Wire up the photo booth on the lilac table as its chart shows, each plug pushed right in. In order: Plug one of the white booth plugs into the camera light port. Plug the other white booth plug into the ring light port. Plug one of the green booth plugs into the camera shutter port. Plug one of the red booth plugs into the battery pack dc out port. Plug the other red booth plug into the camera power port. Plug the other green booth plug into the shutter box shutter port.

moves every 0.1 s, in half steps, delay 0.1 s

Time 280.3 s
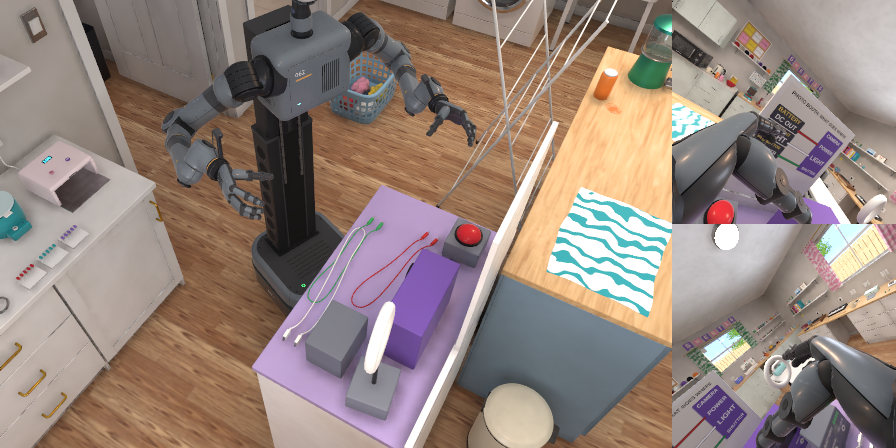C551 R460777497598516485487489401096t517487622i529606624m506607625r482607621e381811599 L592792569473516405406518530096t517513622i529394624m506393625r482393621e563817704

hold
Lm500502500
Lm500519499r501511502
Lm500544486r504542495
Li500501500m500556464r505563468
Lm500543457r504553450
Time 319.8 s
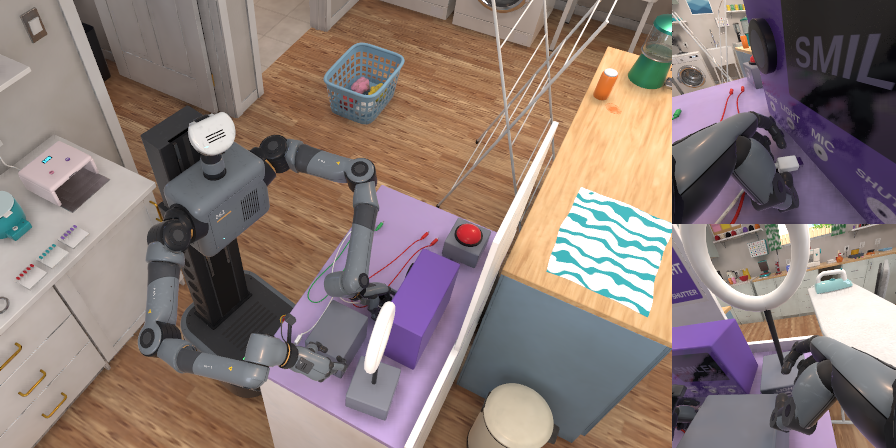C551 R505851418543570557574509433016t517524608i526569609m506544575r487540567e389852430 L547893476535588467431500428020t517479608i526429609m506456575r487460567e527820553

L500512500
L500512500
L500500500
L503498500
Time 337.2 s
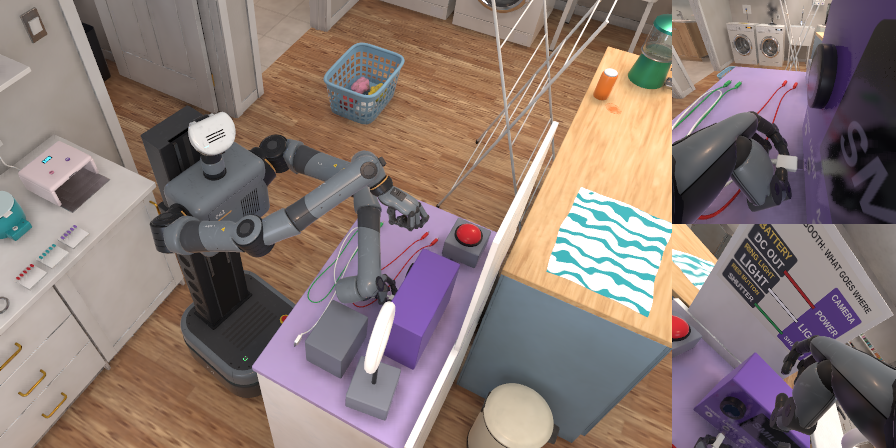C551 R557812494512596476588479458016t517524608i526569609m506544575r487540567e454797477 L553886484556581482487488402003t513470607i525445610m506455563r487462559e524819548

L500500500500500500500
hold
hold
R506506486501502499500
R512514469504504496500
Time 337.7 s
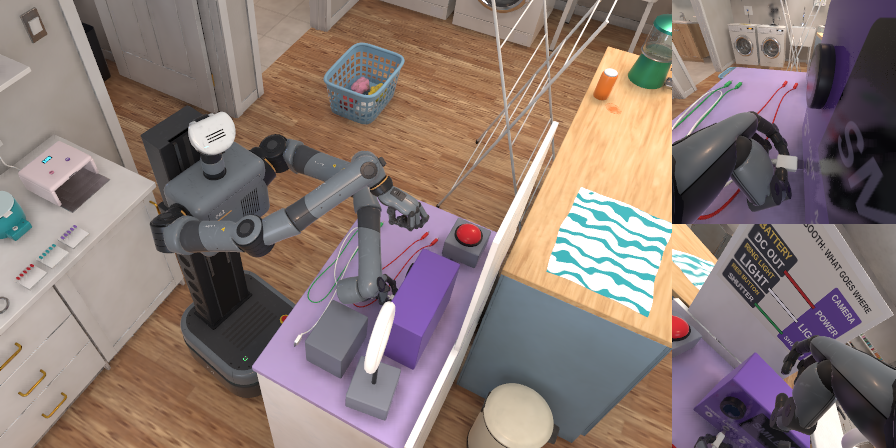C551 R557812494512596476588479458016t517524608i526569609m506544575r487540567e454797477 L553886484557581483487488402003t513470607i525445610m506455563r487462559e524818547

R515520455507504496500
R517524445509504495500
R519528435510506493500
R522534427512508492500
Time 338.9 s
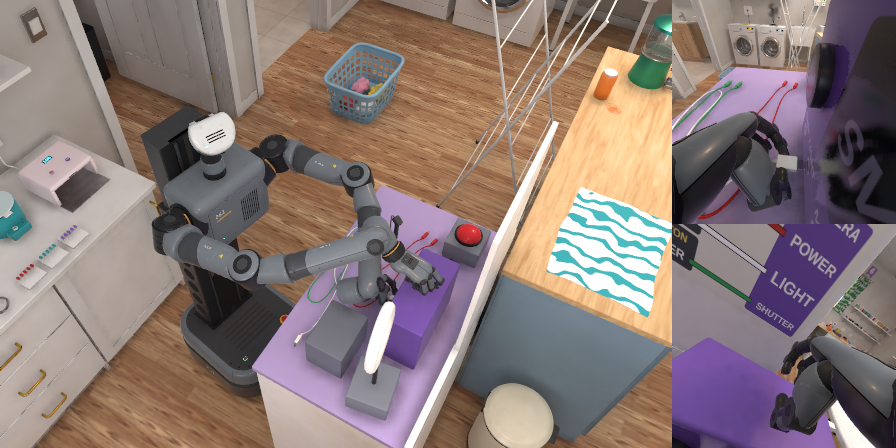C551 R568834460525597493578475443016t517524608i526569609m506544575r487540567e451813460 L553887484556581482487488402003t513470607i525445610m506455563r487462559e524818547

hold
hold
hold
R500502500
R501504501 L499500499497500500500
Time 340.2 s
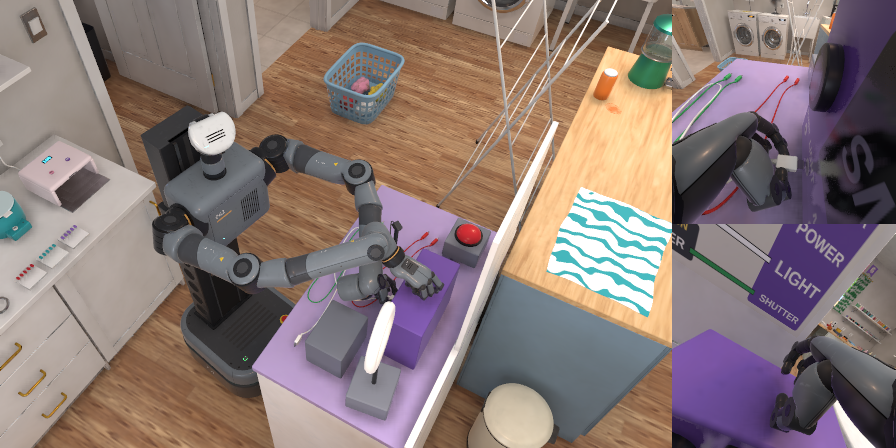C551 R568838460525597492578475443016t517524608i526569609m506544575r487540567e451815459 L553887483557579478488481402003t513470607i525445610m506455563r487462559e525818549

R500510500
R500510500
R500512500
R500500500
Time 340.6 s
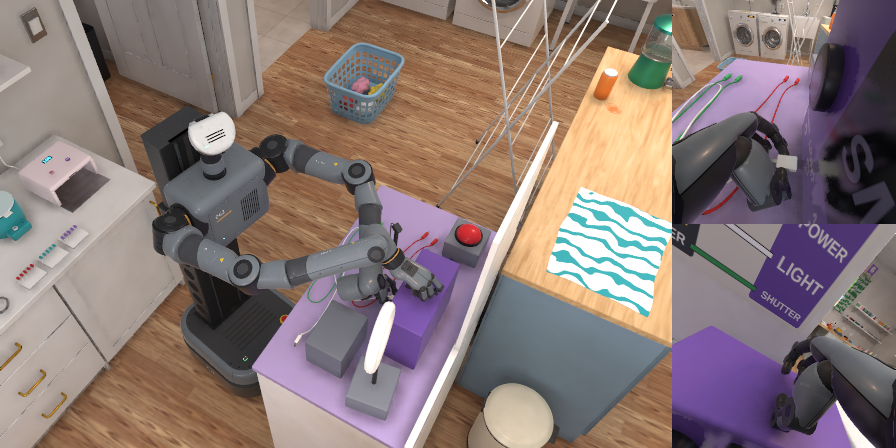C551 R568840460525597493578475443015t517525607i526569609m506544575r487540567e451816459 L553887483557579478488481402003t513470607i525445610m506455563r487462559e525818549

hold
hold
Rt500499500
hold
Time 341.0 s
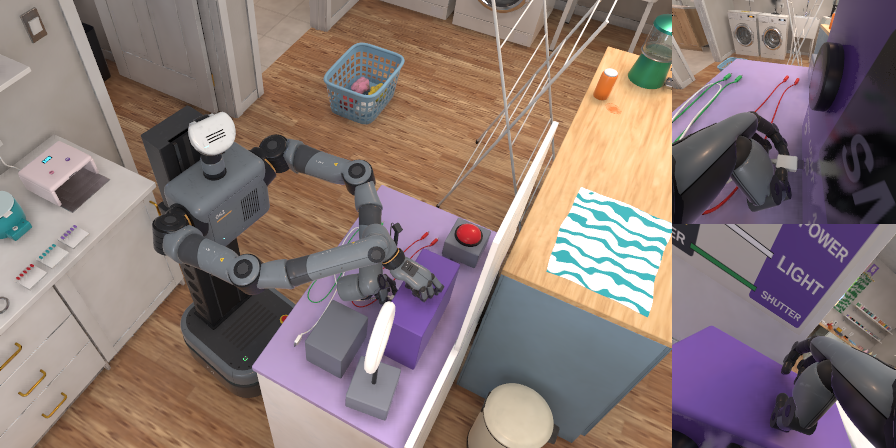C551 R568840460525597493578476443016t517525607i526569609m506544575r487540567e451816459 L553887483557579478488482402003t513470607i525445610m506455563r487462559e525818549

hold
R500518500
R499534499
R499534499t500499501
Rt500496502
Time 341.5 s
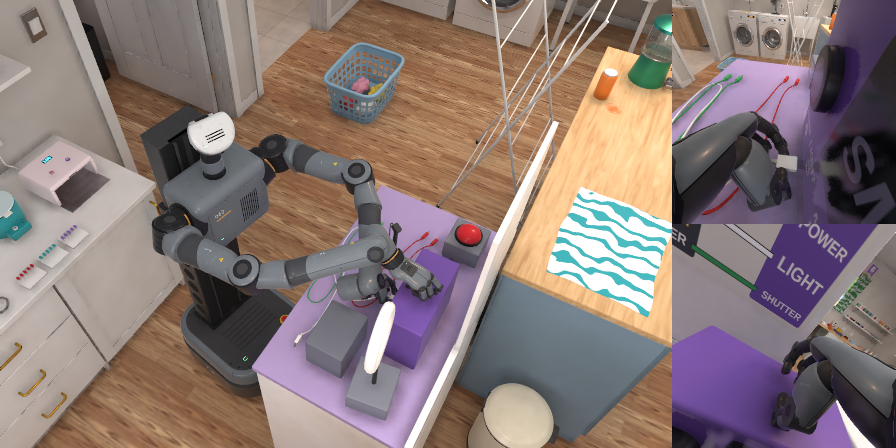C551 R568841460525596493578475443014t517526607i526569609m506544575r487540567e451816459 L553886483557579478488481402003t513470607i525445610m506455563r487462559e525818549

R506534495
Rt500493502
Rt500492502
Rt499491503
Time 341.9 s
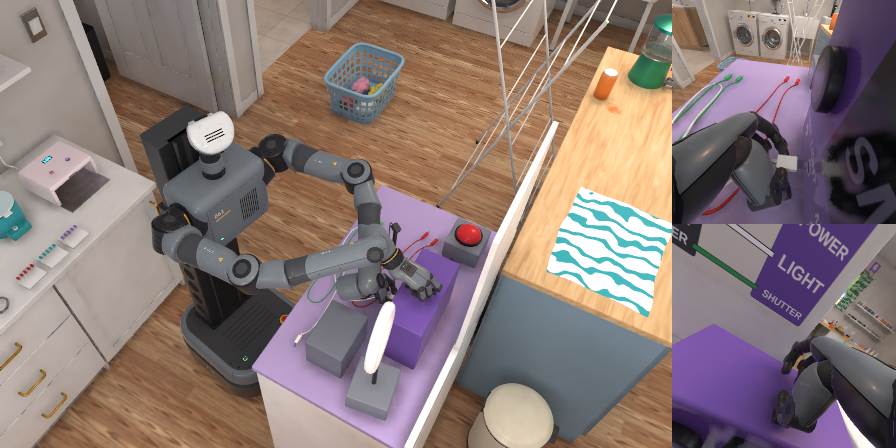C551 R567841460524597494579477443012t518528606i526569609m506544575r487540567e451816459 L552886484557579478488481402003t513470607i525445610m506455563r487462559e525818549

Rt499490503 L506504497
Rt499490503 L507504496
Rt499489503
hold
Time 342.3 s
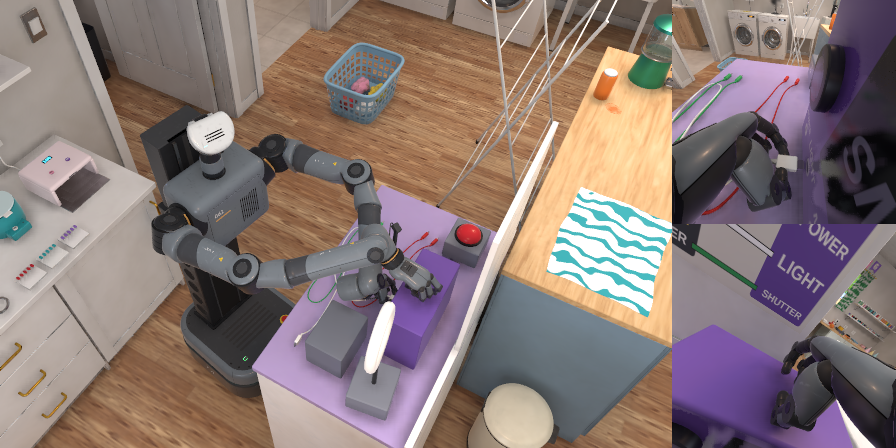C551 R568841460524597494579477442013t518527607i526569609m506544575r487540567e451816459 L553886483557579478488481402003t513470607i525445610m506455563r487462559e525818549

Rt499488502
hold
Rt499488502 L504504496
Rt499488501 L506504495
Rt499487501 L507504496
L507504496
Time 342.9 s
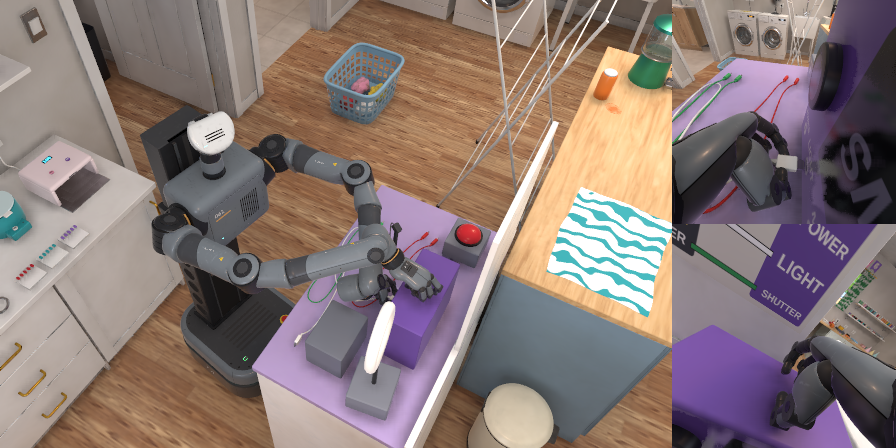C551 R568841460524597494579477442014t518526607i526569609m506544575r487540567e451816460 L553887483557579478488481402003t513470607i525445610m506455563r487462559e525819549

Rt498487502 L507504496
L507502496
Rt498487501 L507502496
Rt498489500 L509502495
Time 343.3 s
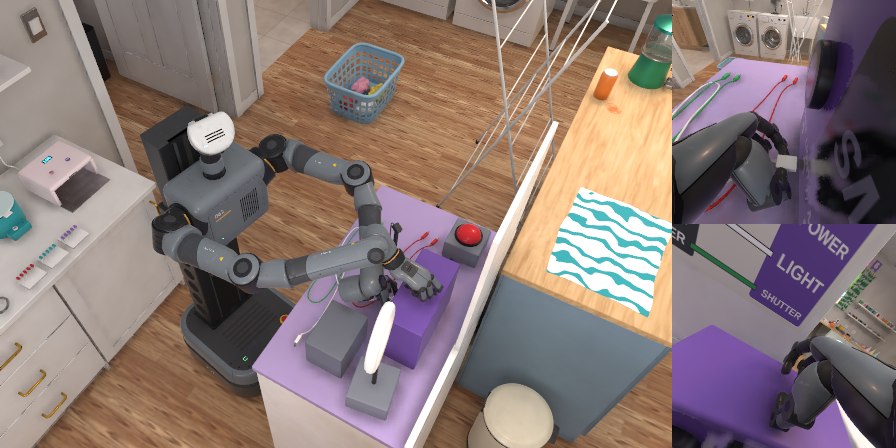C551 R568840460524597495579478442015t518525607i526569609m506544575r487540567e451816460 L554887483557579478488481402003t512470607i525445610m506455563r487462559e524819548

Rt499490499 L509502495
L509502495
L507502496500502503500
hold
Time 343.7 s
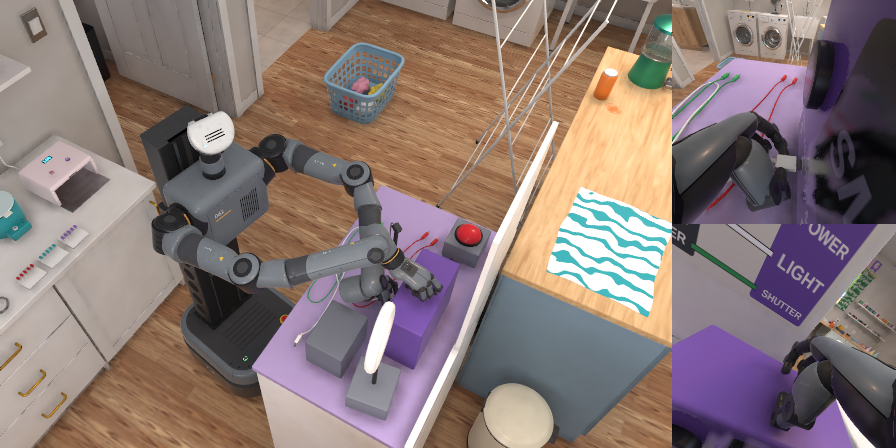C551 R568841460524597494579478442014t518526605i526569609m506544575r487540567e451816460 L555887482557579478488481402002t512469607i525445610m506455563r487462559e524819548

L507502496500500500500
L507502496499500501500
L507502496493500507500
L509502495491500508500
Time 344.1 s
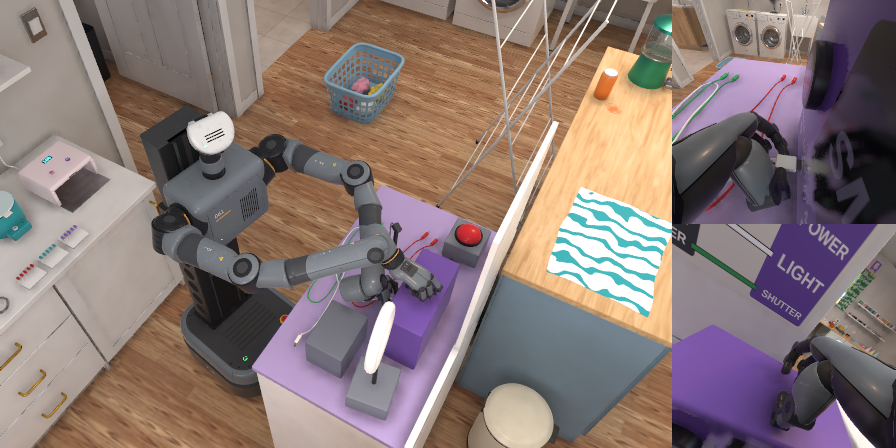C551 R568841460524597494579477442014t518526605i526569609m506544575r487540567e451816460 L555887482556579477488481403002t512469607i525445610m506455563r487462559e525819549

L509504492500498500500
L509504492509498492500
L509504492514500489500
L509504495512502492500
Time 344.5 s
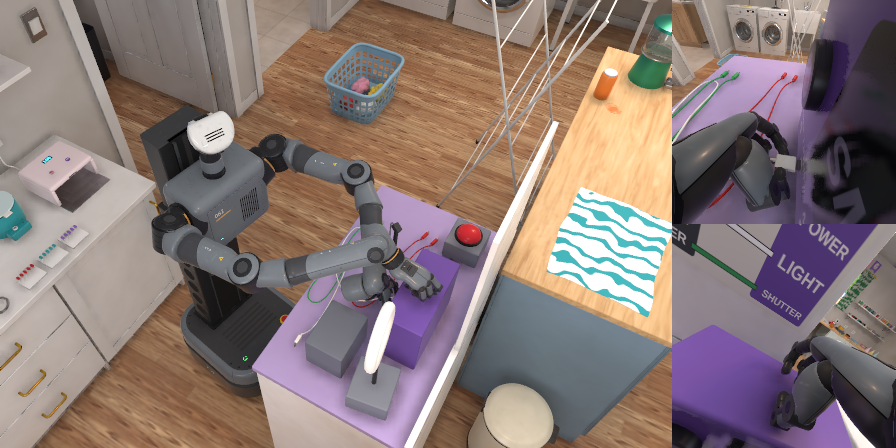C551 R568841460524597494579477442013t518527605i526569609m506544575r487540567e451816460 L555887482556580476489479403002t511469607i525445610m506455563r487462559e524819548

L509502495500504500500
L509502495493504507500
L509504495494500505500
hold
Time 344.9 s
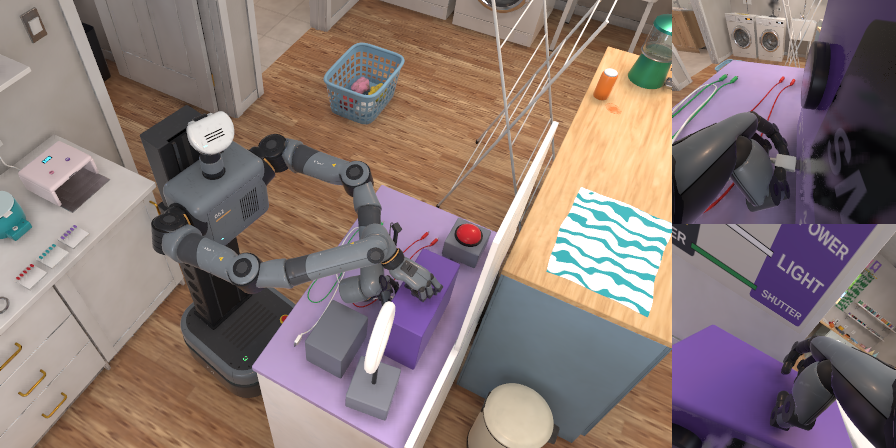C551 R568841460524597494578477442013t518527605i526569609m506544575r487540567e451816460 L555887482557579477486482403002t511468606i525445610m506455563r487462559e524819548

hold
hold
hold
L510504490500498500500
L512504489499498499500
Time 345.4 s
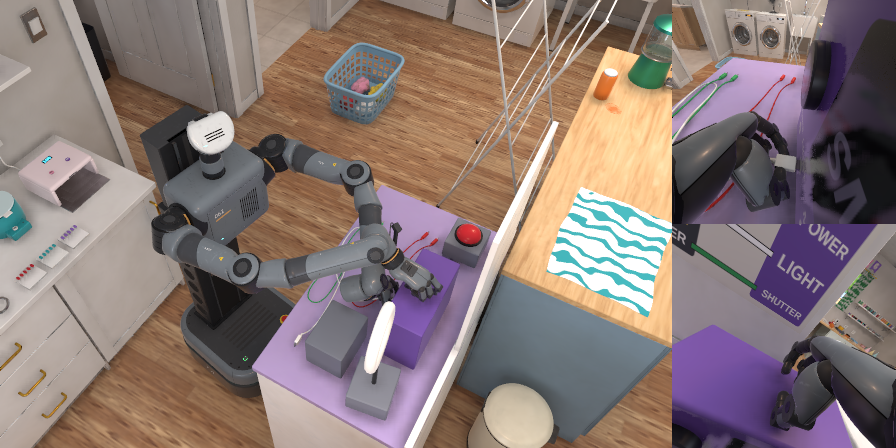C551 R568841460524597494579477442014t518527605i526569609m506544575r487540567e451816460 L555887482557579477487481403002t511468606i525445610m506455563r487462559e524819548

L513504488499500496500
L515504486499502496500
hold
hold
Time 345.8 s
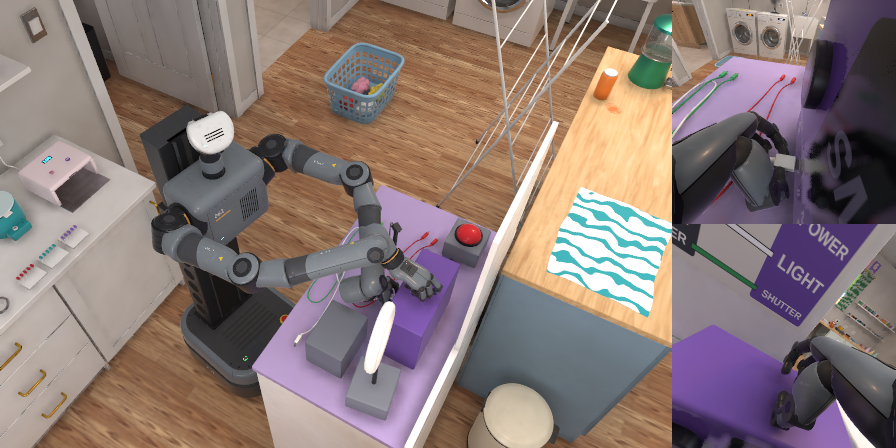C551 R568841460524597494578477442013t518527605i526569609m506544575r487540567e451816460 L555887482559578477487481403001t511468606i525445610m506455563r487462559e524819548

L512502486497496497500
L510500488496494496500
L509500486497492494500
L509500486497492494500
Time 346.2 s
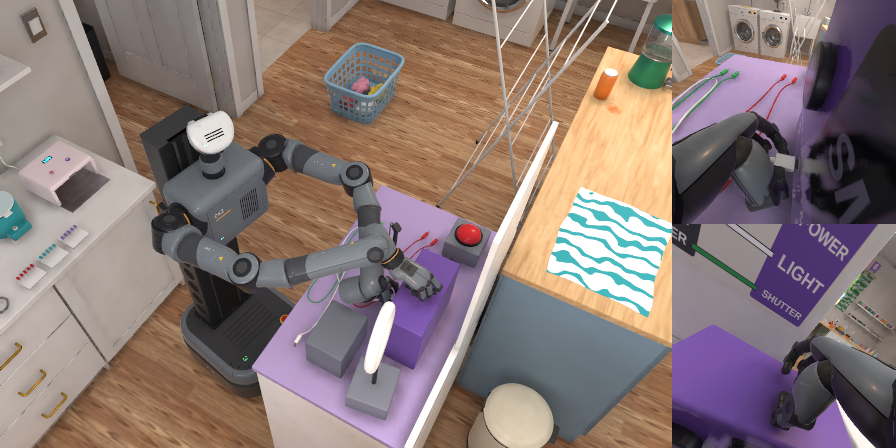C551 R568841460524597494579477442013t518527605i526569609m506544575r487540567e451816460 L556887482561576477489479403001t511468605i525445610m506455563r487462559e524819548

hold
hold
Rt500488501
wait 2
L512498486500498500500
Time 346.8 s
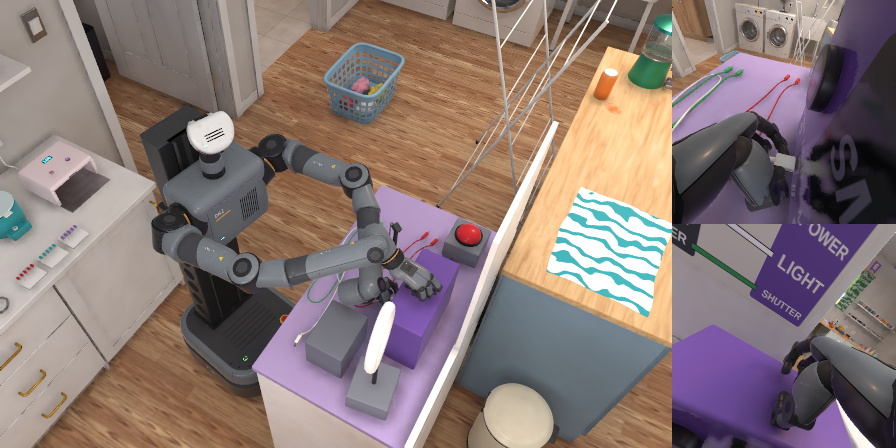C551 R568841460524597494579477442013t518527605i526569609m506544575r487540567e451816460 L555887481564574478492478403001t511467605i525444610m506455563r487462559e523820546

L513496485500496500500
L515496483500496500500
L513498485
L509498486
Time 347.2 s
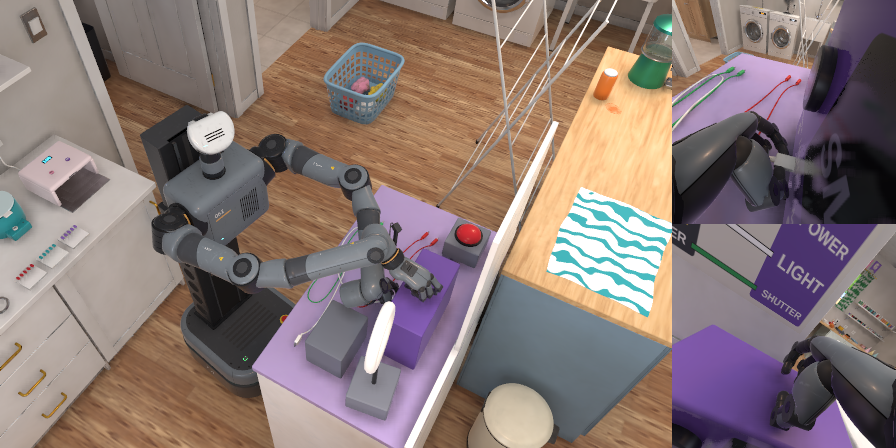C551 R568841460524597494579477442014t518526605i526569609m506544575r487540567e451816459 L556886481564574481495479402001t511467605i525444610m506455563r487462559e523820545

L509498486499500499500
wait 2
L506500492500500500500
L502502496
L500502500
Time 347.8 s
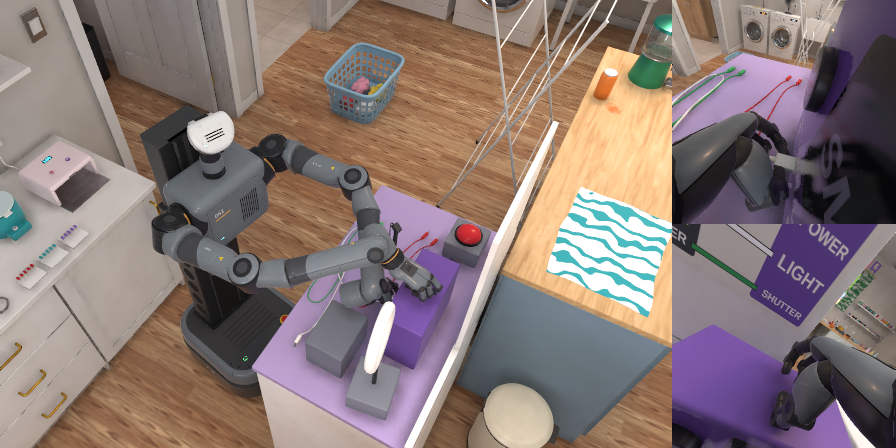C551 R568841460524597494579477443014t518526605i526569609m506544575r487540567e451816459 L556886481565574481495478402001t511467606i525444610m506455563r487462559e523820545

L499504501
L497504500
hold
R504534499 L500502500
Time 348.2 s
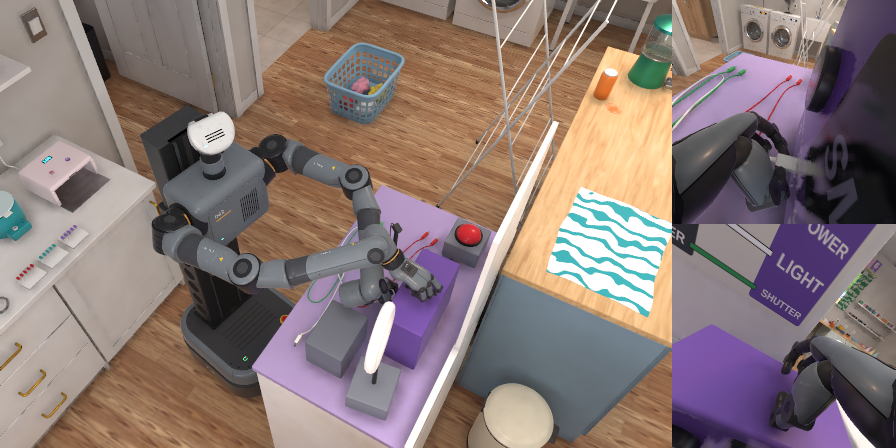C551 R568841460524597495579478442014t519526605i526569609m506544575r487540567e451816459 L556886481565574480495478403002t512468606i525445610m506455563r487462559e523820545

Rt498490501
Rt498490500
Lt506498502i499513490m500501509r500498507
R507528496499502499500 Lt506504502i501489498r500498508
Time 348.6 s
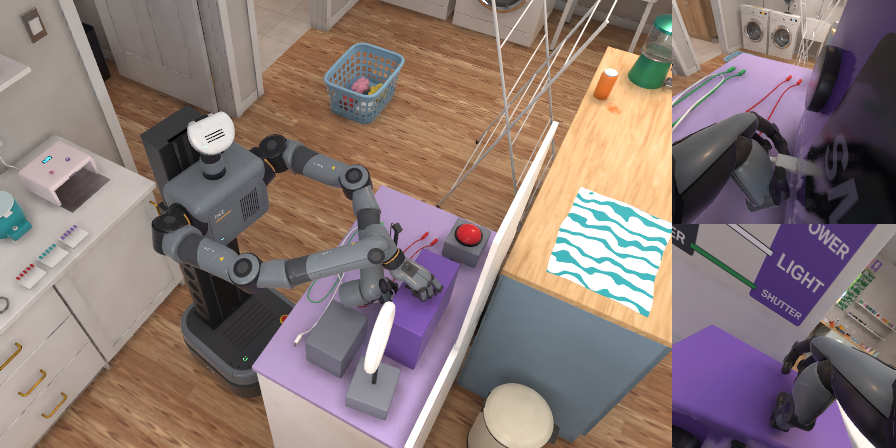C551 R568841460524597495579478442015t518525605i526569609m506544575r487540567e451816460 L556886481564574480495478403002t512468606i525445610m506455563r487462559e523820546

R510522493500502500500 Lt507510501i502481497r500498508
R509514492 L503504497t507512501i502478497m500500506r500498503
R504508496 L501502499t506511500i501487499
R501500499 L499498501t502505500i500498501m500500505
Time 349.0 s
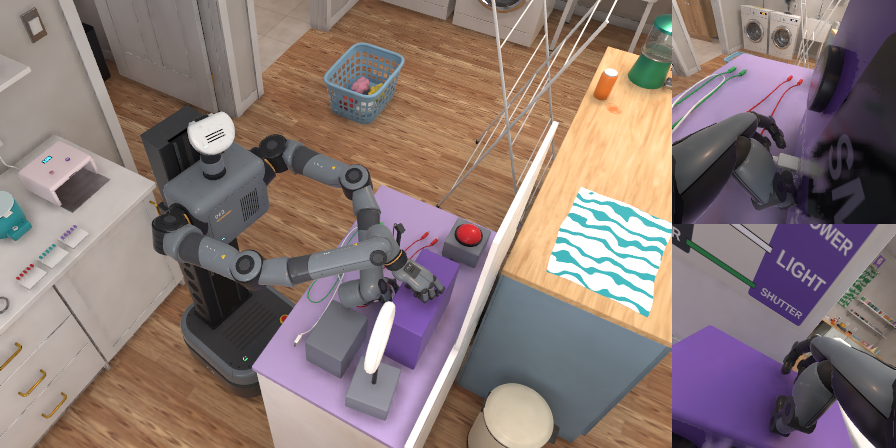C551 R569841459522597496578480441019t517521606i526569609m506544575r487540567e452815462 L555887481564574481495478402020t518478608i527426607m506456572r487460567e523820546

R501490499 L497490503i500504502
R501476499 L493478507t500502500m500499502
R500460500t500502500 L490468512t500501500m500499500
R499450501t501505500 L490456515t499498499i500501500m500500499e502462514
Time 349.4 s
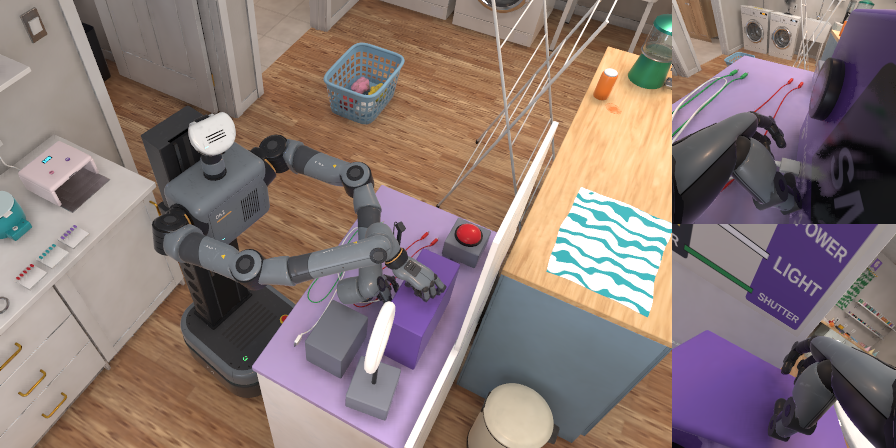C551 R569838459523597495578478442022t517518607i526569609m506544575r487540567e452814462 L554884482564574480495478403023t519481608i526427609m506456576r487459567e524818547

R499450501t501506500 L490452515t498497500e498448513
R499468501 L493468510e497464506
R499490501t500503501 Lt499499500
Rt500501501
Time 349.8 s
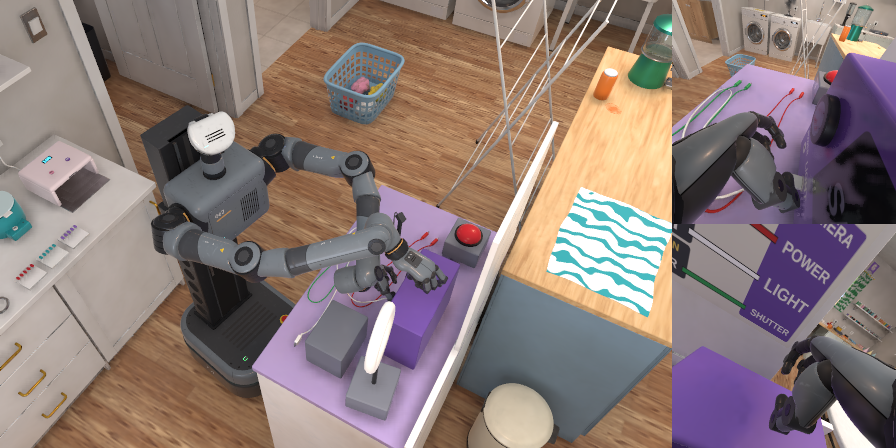C551 R569829459524597494578478442017t517523607i526569609m506544575r487540567e452809464 L552875485565574480495478403020t518479608i526428609m506456575r487459567e524810550

hold
R500500500
hold
L496500501
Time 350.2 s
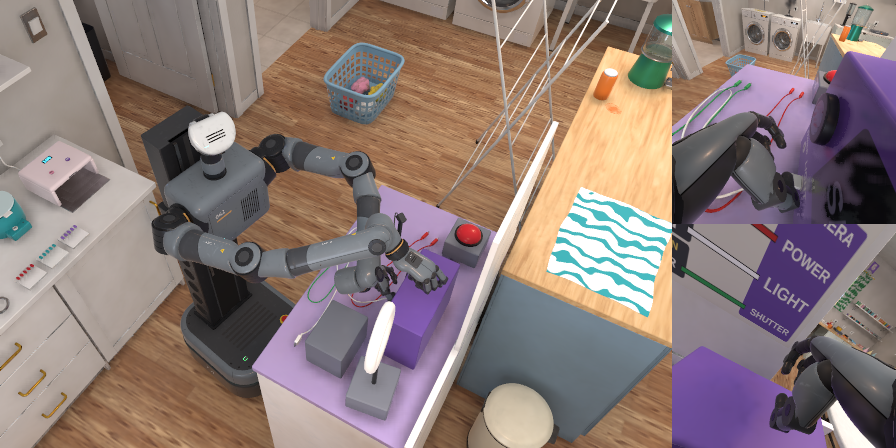C551 R569829459524597494578478442016t517524608i526569609m506544575r487540567e452809464 L552875485564574481496478402020t517479608i526428609m506456575r487459567e524810550

L494498503
hold
hold
hold
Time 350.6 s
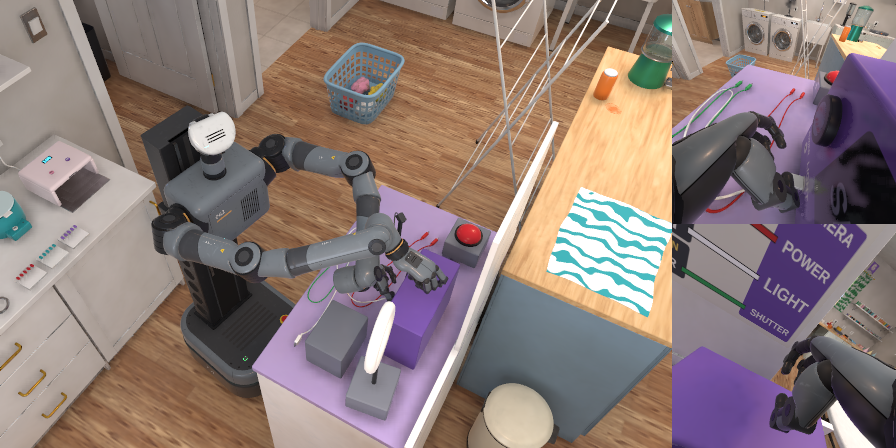C551 R569829459524597494578478442016t517524608i526569609m506544575r487540567e452809464 L552875485564574481495478402020t517479608i526428609m506456575r487459567e524809550

L491496503501514501500
L483494505503528503500
L477492508504532502500
L473494509506532500500
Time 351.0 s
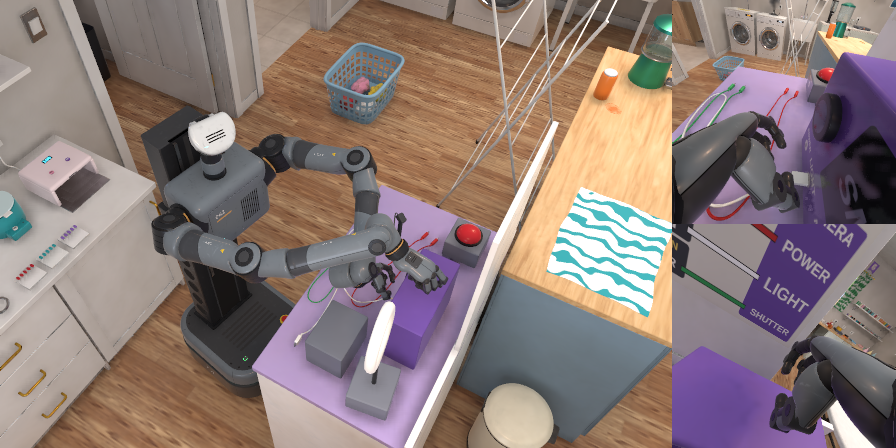C551 R569829459524597494578478442016t517524608i526569609m506544575r487540567e452809464 L549874486560575473483480404020t517479608i526428609m506456575r487459567e525808553

R500500500 L467500506508532500500
L463506505511530500500
L459510506514530500500
L457514507516530499500
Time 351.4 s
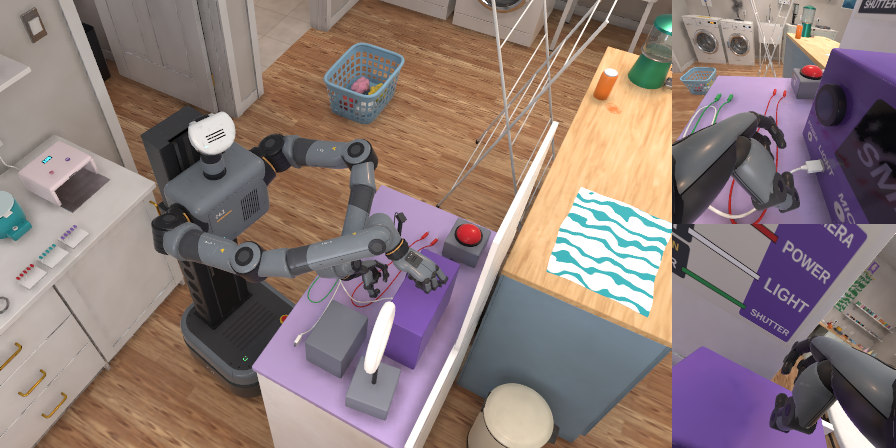C551 R569829459524597494578478442016t517524608i526569609m506544575r487540567e452809464 L541875487553577465460486409020t517479608i526428609m506456575r487459567e525804557

L456516506514530498500
L455518504514530498500
L452522504516528499500
L452522504516528499500
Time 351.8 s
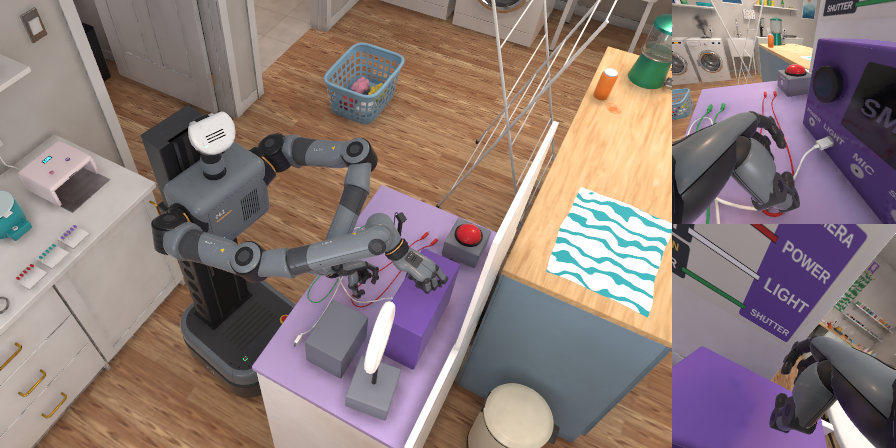C551 R569829459524597494578478442016t517524608i526569609m506544575r487540567e452809464 L532878488546580462442495419020t517479608i526428609m506456575r487459567e525803557

L455520504514528500500
L460518505513524499500
L476512504507514499500
L493504501
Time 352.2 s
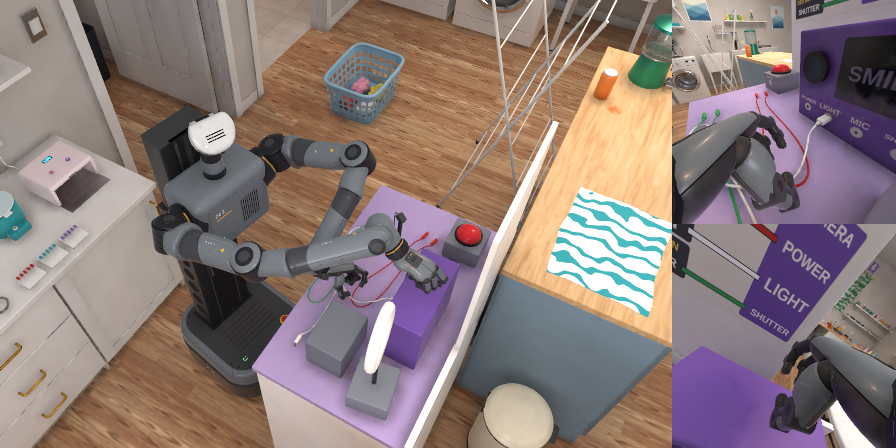C551 R569829459524597494578478442016t517524608i526569609m506544575r487540567e452809464 L522883489538584463426504433020t517479608i526428609m506456575r487459567e524803554

hold
hold
hold
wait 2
L501500499
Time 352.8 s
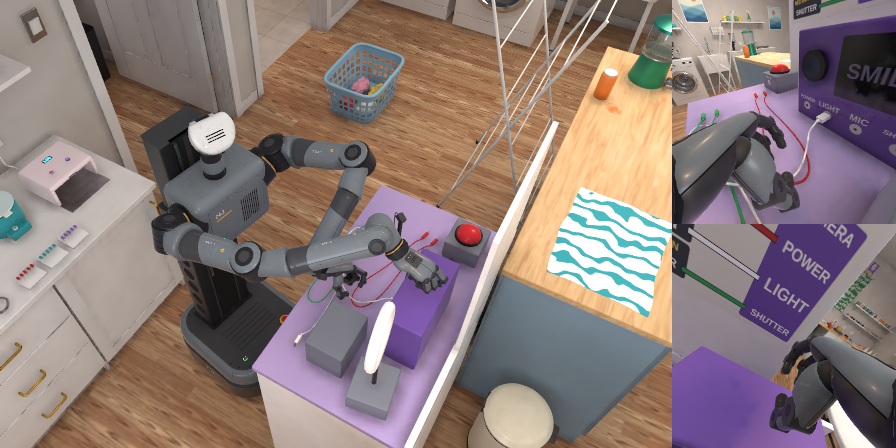C551 R569829459524597494578478442016t517524608i526569609m506544575r487540567e452809464 L521883489538585462425504434020t517479608i526428609m506456575r487459567e524803553

hold
hold
hold
R500496500 L499498501
R500490500e501494501 L499490501e499488499
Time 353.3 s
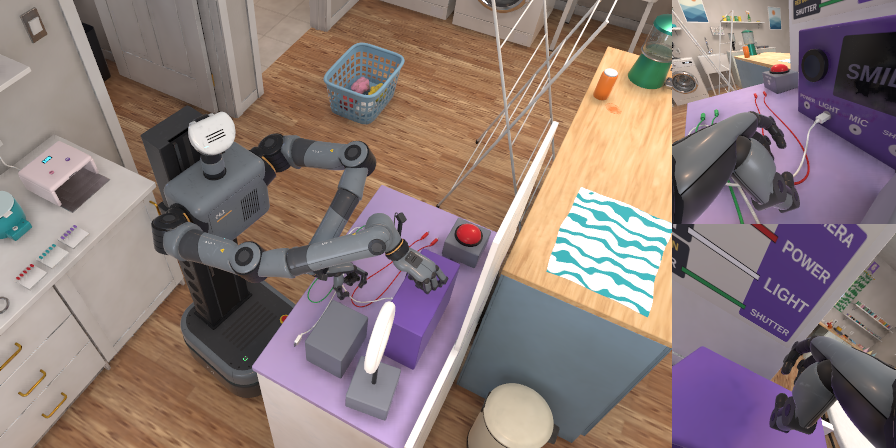C551 R569829459524597494578478442016t517524608i526569609m506544575r487540567e452809464 L522883489538585463425504434020t517479608i526428609m506456575r487459567e524803553

R499480501e500482500 L500478500e499476499
R499470501e499470499 L500470500e499468499
R500460500e500462500 L500462500e500464500
R500454500e501456501 L500452500e501456501
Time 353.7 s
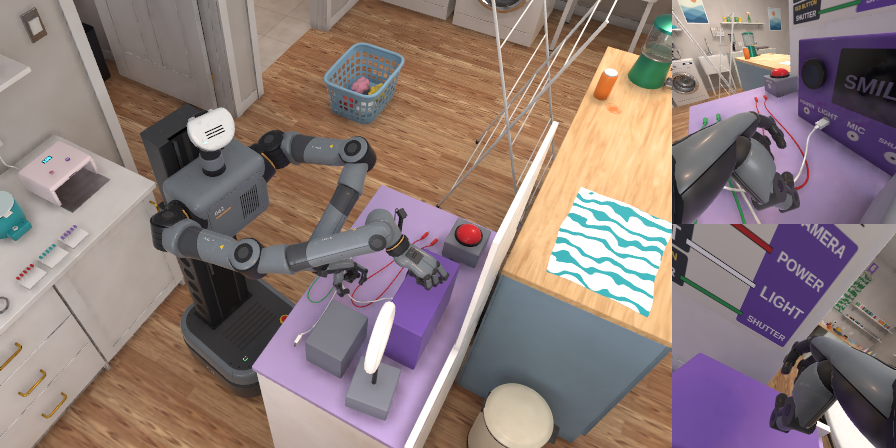C551 R569824459524597494578478442016t517524608i526569609m506544575r487540567e453805464 L522879489538585462425504434020t517479608i526428609m506456575r487459567e523798553

R500446500e500450503 L499446501e500452503
R500448500e500450503 L499448501e499452501
R499456501e500456500 L500456500e500456500
R500456500e500458500 L500458500e500458500
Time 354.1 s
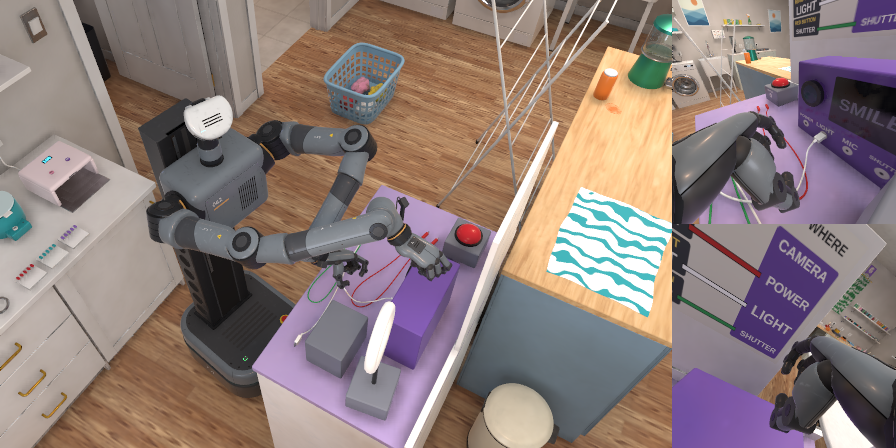C551 R569812459524597494578478442016t517524608i526569609m506544575r487540567e453794465 L521866489538585462425504434020t517479608i526428609m506456575r487459567e523788554

R500456500e500456500 L500456500e500456500
R500456500e500456500 L500456500e500456500
R499456499e500458500 L500458500e500456500
R499460501e500460500 L500460500e500460500
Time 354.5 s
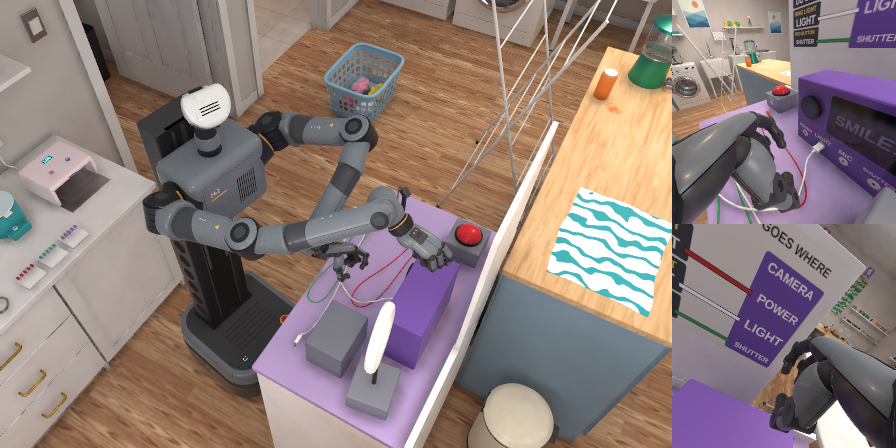C551 R569802459524597494578478442016t517524608i526569609m506544575r487540567e453785465 L522857489538585462425504434020t517479608i526428609m506456575r487459567e523778554

R500462500e499462499 L500462500e500462500
R500460500e500460500 L500460500e500460500
R500460500e500460500 L500460500e500460500
R500458500e500460500 L499460501e500460500
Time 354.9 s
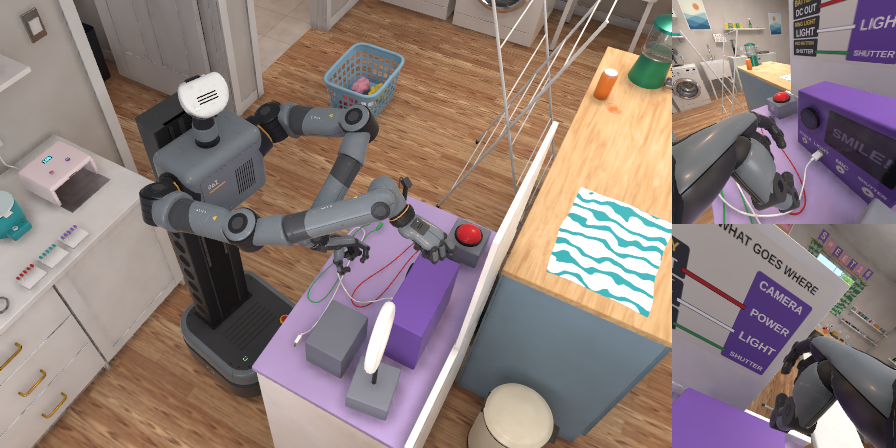C551 R569794459524597494578478442016t517524608i526569609m506544575r487540567e453776465 L522848489538585462425504434020t517479608i526428609m506456575r487459567e523769554

R499460501e500460500 L499460501e500460500
R499462501e499462499 L500462500e500462500
R500462500e500462500 L500462500e500462500
R500462500e500462500 L500462500e500462500
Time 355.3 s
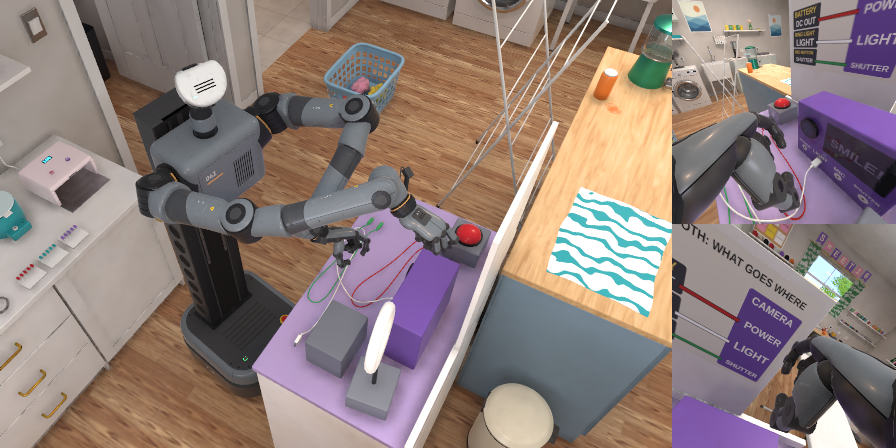C551 R569785459524597494578478442016t517524608i526569609m506544575r487540567e453767465 L522839489538585462425504434020t517479608i526428609m506456575r487459567e523760554

R500462500e500462500 L500462500e500462500
R500462500e500462500 L500462500e500462500
R500466500e500464497 L500464500e500464497
R500474500e499470493 L500474500e500468494
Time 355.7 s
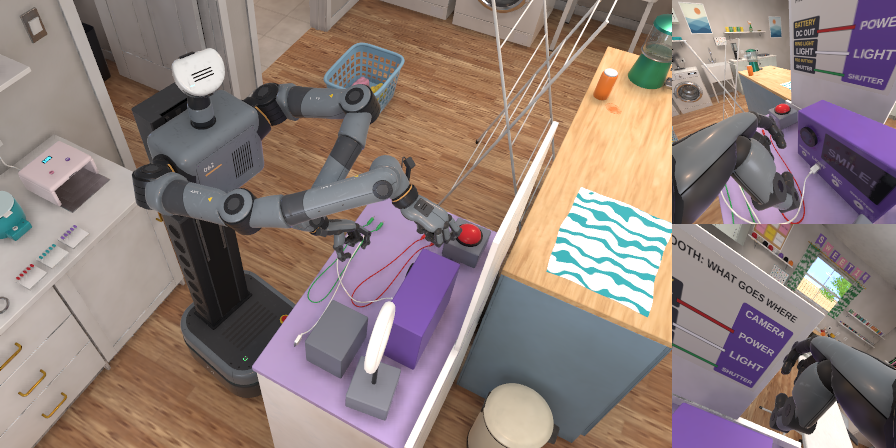C551 R569776459524597494578478442016t517524608i526569609m506544575r487540567e453759465 L522831489538585462425504434020t517479608i526428609m506456575r487459567e523752554

R499484499e502480496 L500486500
hold
L499498499
hold
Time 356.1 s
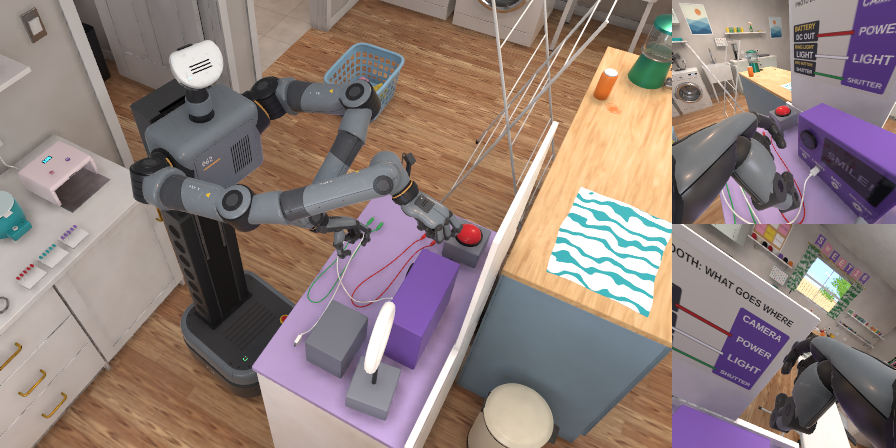C551 R569774459524597494578478442016t517524608i526569609m506544575r487540567e453754464 L522829489538585463425504434020t517479608i526428609m506456575r487459567e524748553

hold
L499498501
B500500493
B500500479
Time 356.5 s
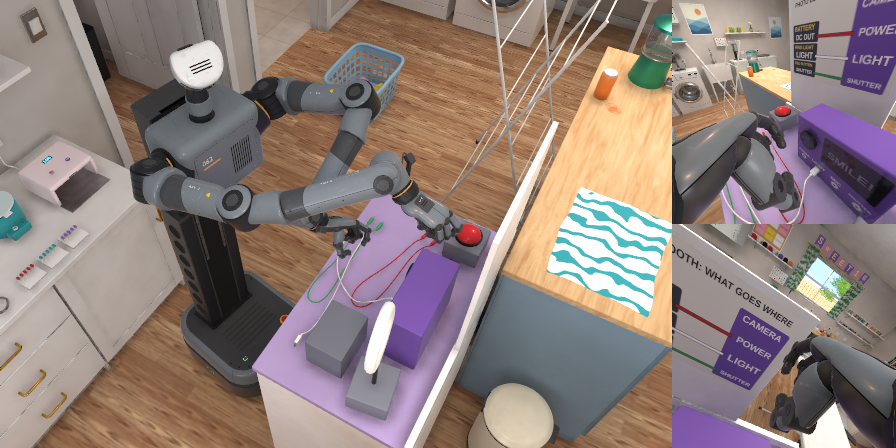C551 R569774459524597494578478442016t517524608i526569609m506544575r487540567e453754464 L521828489538585462425504434020t517479608i526428609m506456575r487459567e523748553

B500500460
R496500493 L497498494 B500500445
L493498493 B500500438
R493498493 B500500438
